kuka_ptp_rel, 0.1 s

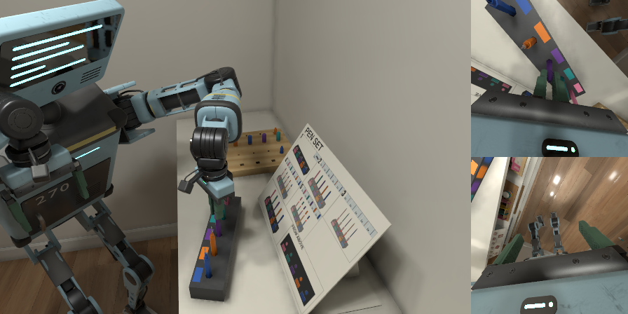R joints 150 35 -80 121 -56 99 -88, 347 -115 1065, 0 0 -100, 0 -100 0, 110. L joints 141 37 -103 100 -75 86 132, 521 174 931, -1 0 -100, -95 31 1, 12. Torso joints 334. Base. Camera 952 -259 1489, -54 65 -54, 79 62 -4

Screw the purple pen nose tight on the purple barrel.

L: PTP_REL {A1 -0.43, A2 0.02, A3 0.59, A4 -0.01, A5 -0.33, A6 0.44, A7 -11.06}
L: GRIP(0.0)
